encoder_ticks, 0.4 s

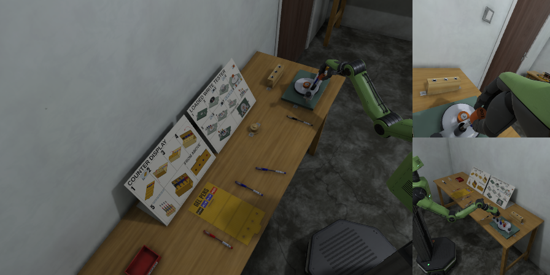R joints 46 5 76 -71 23, 746 -201 189, 30 16 -94, 91 -36 22, 16, tips 14 30 124, 24 61 126, 6 62 125, -10 43 56. Torso joints 689. Base. Camera -78 751 1294, 57 -18 -80, -45 -89 -11
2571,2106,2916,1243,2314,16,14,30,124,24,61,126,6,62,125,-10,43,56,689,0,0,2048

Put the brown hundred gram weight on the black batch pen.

2567,2104,2900,1265,2315,1,17,48,119,22,49,122,6,55,122,-10,43,56,689,0,0,2048
